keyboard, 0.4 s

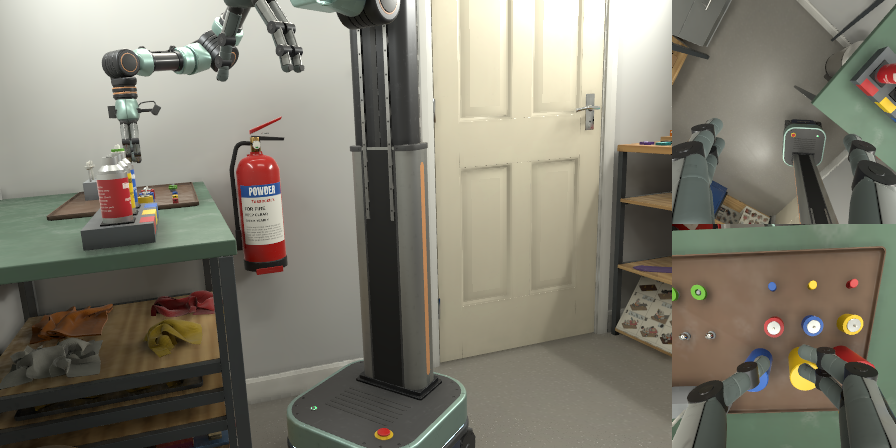R -535 76 1438, 1 100 0, 30 0 -95, 30, tips 0 -24 145, 12 23 146, -12 23 147. L -115 -76 840, 0 100 0, -78 0 62, 126, tips 0 75 145, 12 -74 147, -12 -74 147. Base. Camera 1058, -1 20 98, 100 6 0

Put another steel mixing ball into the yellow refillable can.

R> a22 f25 w86 i1
